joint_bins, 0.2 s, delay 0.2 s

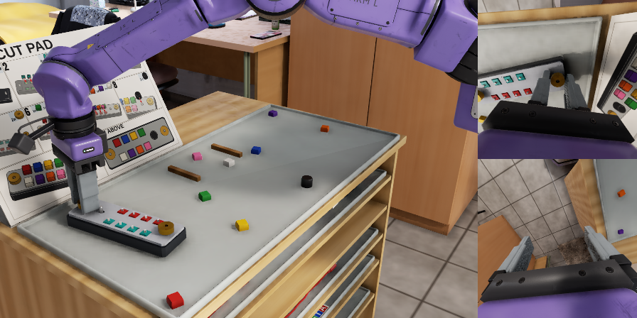R joints 105 42 91 98 60 123 -166, 500 -159 228, 0 0 -100, 0 100 0, 94. L joints 115 37 -32 50 37 -73 -124, 471 677 46, 0 0 -100, 100 -1 0, 28. Torso joints 680. Base. Camera -256 939 469, 70 -57 -43, -63 -77 -1

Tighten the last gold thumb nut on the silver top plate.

128 128 128 128 128 128 128 255 125 125 122 127 138 125 205 77 128 128 128 128
